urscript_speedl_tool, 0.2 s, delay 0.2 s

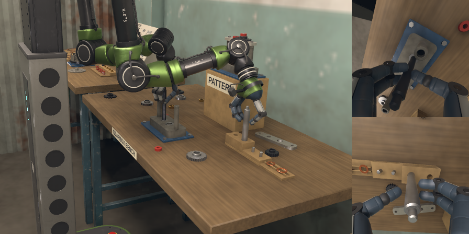R 246 427 1214, 0 100 0, -60 0 80, 28, tips 0 -23 130, 12 22 130, -12 22 130. L -27 427 1408, -12 98 -14, 65 19 74, 3, tips 0 9 128, 12 -12 130, -12 -11 130. Base. Camera 529, 1 32 95, 100 -3 0

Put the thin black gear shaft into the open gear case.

speedl(in_tool([0.000, 0.000, 0.009, 0.00, 0.00, 0.00]), a=5) # right
rq_move(197) # right
set_thumb([0.000, 0.000, 0.000]) # right
set_index([0.000, 0.000, 0.000]) # right
set_middle([0.000, 0.000, 0.000]) # right
speedl(in_tool([-0.001, 0.004, 0.019, 0.00, 0.00, 0.00]), a=5) # left
rq_move(254) # left
set_thumb([0.000, 0.000, 0.000]) # left
set_index([0.000, 0.000, 0.000]) # left
set_middle([0.000, 0.000, 0.000]) # left
set_base([0.000, 0.000, 0.00])
